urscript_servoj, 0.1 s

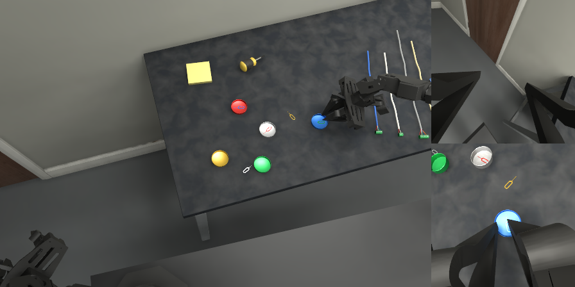R joints 33 32 89 32 42 113, 467 -117 850, 9 48 -87, 98 -19 0, 15. L joints -69 -48 141 35 51 138, 228 661 1057, 63 41 -66, 61 -78 10, 66. Camera 56 298 1804, 38 -8 -92, -22 -98 -1
servoj([0.5804, 0.5554, 1.5601, 0.5517, 0.7367, 1.9801]) # right
rq_move(197) # right
servoj([-1.2117, -0.8438, 2.4547, 0.6082, 0.8902, 2.4067]) # left
rq_move(0) # left

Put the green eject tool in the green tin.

servoj([0.5815, 0.5913, 1.5430, 0.5406, 0.7162, 1.9875]) # right
